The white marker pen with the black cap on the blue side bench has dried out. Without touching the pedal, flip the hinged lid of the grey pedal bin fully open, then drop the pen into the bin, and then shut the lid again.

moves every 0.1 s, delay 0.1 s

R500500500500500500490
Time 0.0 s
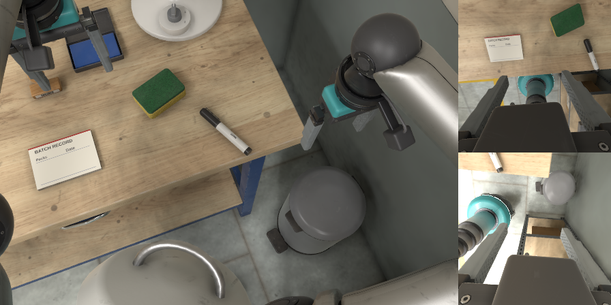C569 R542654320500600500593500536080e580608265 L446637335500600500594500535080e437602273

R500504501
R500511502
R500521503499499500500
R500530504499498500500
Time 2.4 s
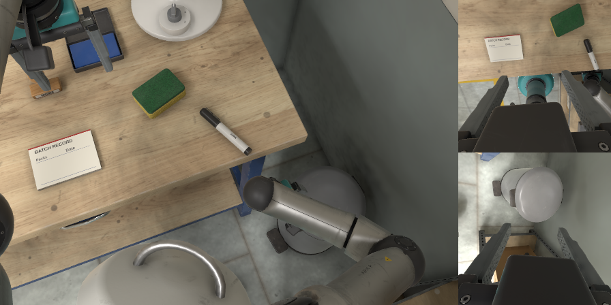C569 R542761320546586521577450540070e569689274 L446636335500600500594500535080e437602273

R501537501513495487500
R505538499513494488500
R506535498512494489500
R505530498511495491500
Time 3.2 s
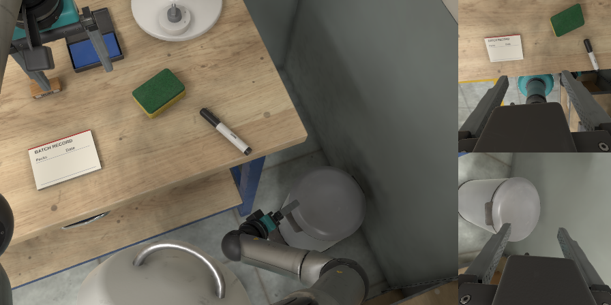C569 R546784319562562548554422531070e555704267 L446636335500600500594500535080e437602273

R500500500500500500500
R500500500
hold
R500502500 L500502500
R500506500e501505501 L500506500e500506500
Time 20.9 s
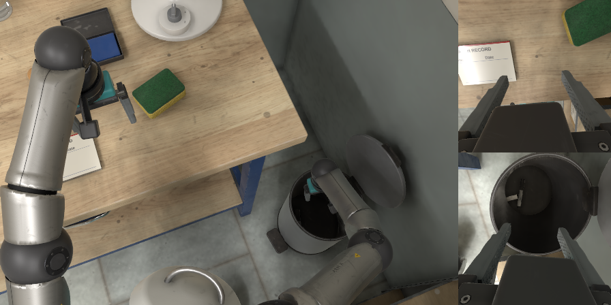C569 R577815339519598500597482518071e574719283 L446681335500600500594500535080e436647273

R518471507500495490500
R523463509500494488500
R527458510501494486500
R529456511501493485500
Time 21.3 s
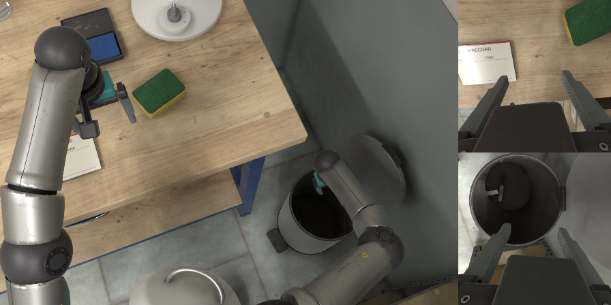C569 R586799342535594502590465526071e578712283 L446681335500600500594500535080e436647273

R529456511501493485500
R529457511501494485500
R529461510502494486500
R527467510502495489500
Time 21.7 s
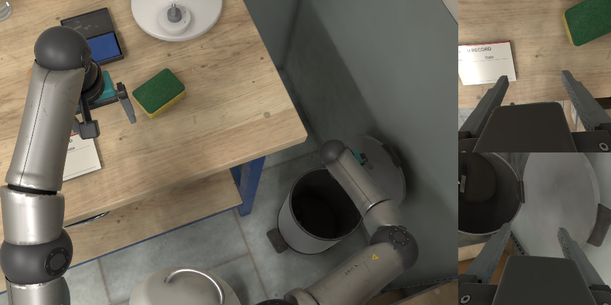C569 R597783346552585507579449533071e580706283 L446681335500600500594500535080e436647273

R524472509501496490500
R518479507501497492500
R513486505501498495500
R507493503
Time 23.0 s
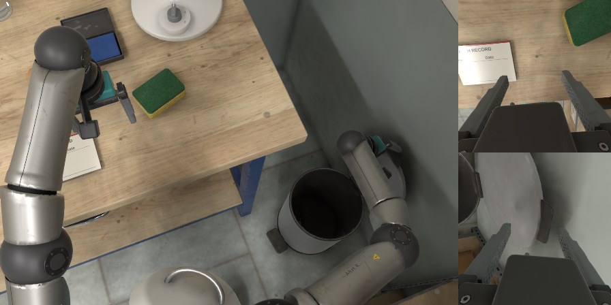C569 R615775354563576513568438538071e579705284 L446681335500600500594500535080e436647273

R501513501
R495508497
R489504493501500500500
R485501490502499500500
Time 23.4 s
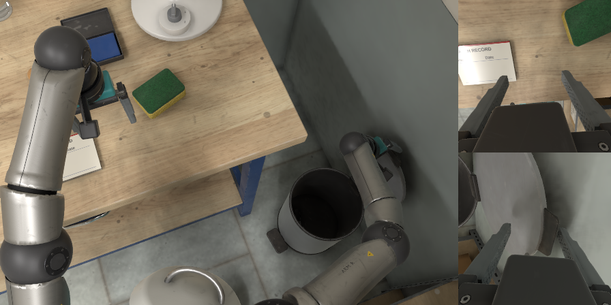C569 R615780354563576513568437538071e578708284 L446681335500600500594500535080e436647273

R478501486502499500500
R472502483503499500500
R466505480503498499500
R462508477503498499500
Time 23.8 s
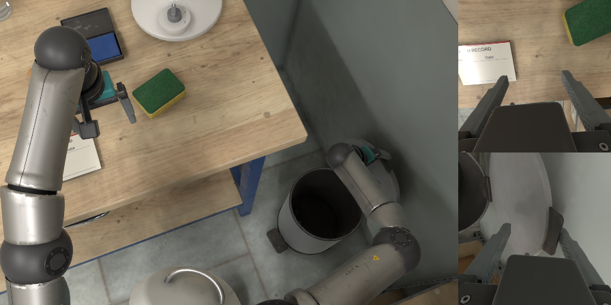C569 R605781348564575518566435537071e582704280 L446681335500600500594500535080e436647273

R460512477504498499500
R461514478504498499500
R462516478504497499500
R463517479505497499500e495513502
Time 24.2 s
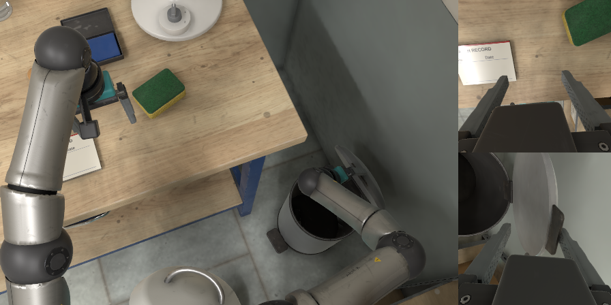C569 R590785340565572524563431536071e582705279 L446681335500600500594500535080e436647273

R464522480506496499500
R467526483507496498500
R472532484506496498500
R477537487505496498500
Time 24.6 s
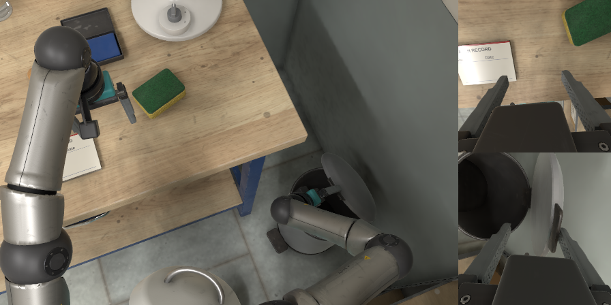C569 R574796331566567535558426533071e577718279 L446681335500600500594500535080e436647273

R481541489504497498500
R483542491504497499500
R487540493503497499500
R490537495503498499500
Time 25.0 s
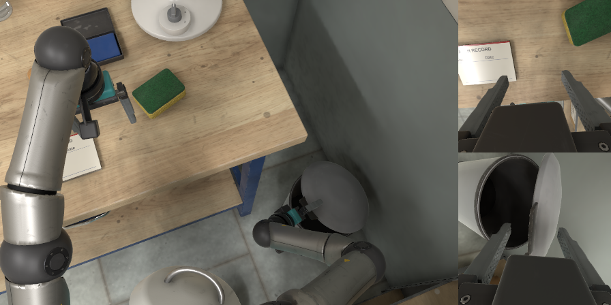C569 R567812327566563542555422531071e571729278 L446681335500600500594500535080e436647273

R493530497502498499500
R496523498502498500500
R498518499
R499516499501499500500
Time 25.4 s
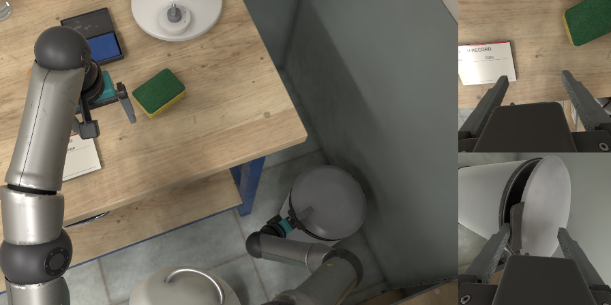C569 R564825325565560546553420530071e563739276 L446681335500600500594500535080e436647273

R499513500
R499510499e492505502
R499508500500499499500e494504502
R500506500e495504501
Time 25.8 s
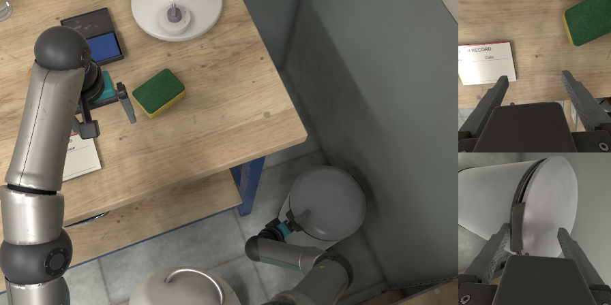C569 R563831324565559547552420529071e559743275 L446681335500600500594500535080e436647273

R500505500501500500500
R500504500
R500504500
R500504500
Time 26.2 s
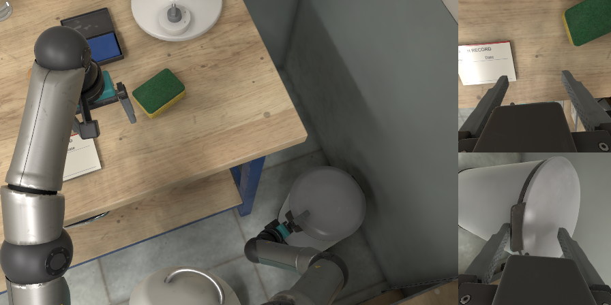C569 R563834324565558548551419529071e556744275 L446681335500600500594500535080e437647273

hold
R499501500
hold
hold
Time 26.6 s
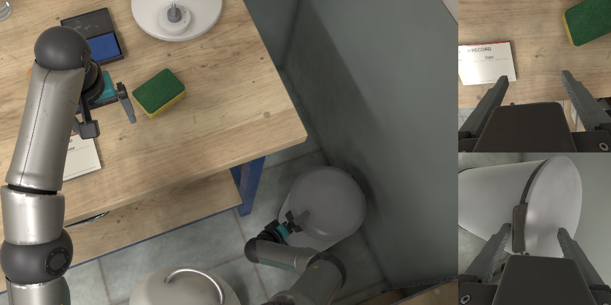C569 R563835324565559548551419529071e556745275 L446681335500600500594500535080e437647273

R495500497
R490499493
R485490488
R485478487
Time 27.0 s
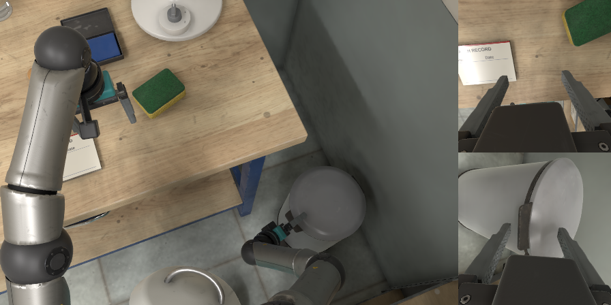C569 R560834322565559548552419529071e555745275 L446681335500600500594500535080e437647273

R489465490
R494457493
R498457497501500500500
R500462499
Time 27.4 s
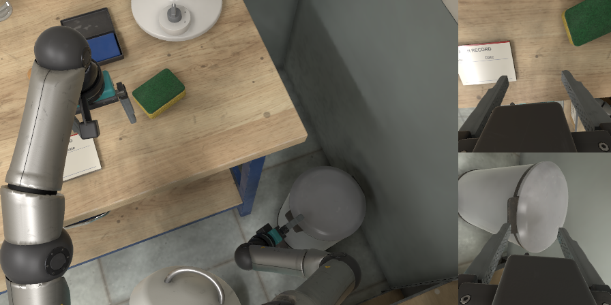C569 R555817318565559548552419529071e565738275 L446681335500600500594500535080e437647273

R501472500
R501482501
R501491501e503494505
hold
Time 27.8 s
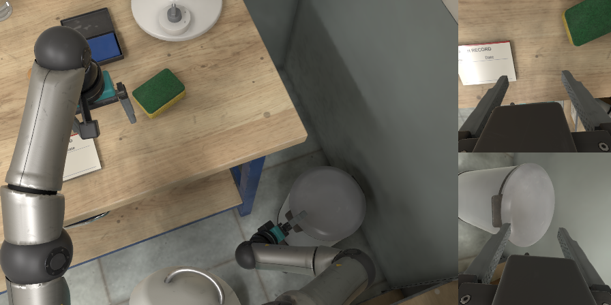C569 R555808319565559549552419529071e568734275 L446681335500600500594500535080e437647273

R500500500
hold
hold
hold
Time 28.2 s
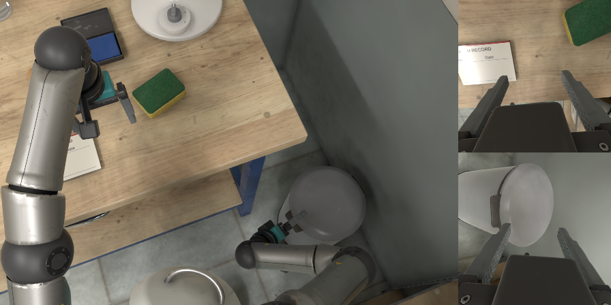C569 R555808319565559549551419529071e569733277 L446681335500600500594500535080e437647273

hold
hold
hold
hold
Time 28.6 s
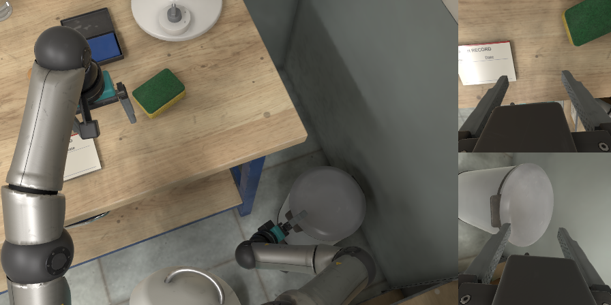C569 R555808319565558549551419529071e569733277 L446681335500600500594500535080e437647273

done
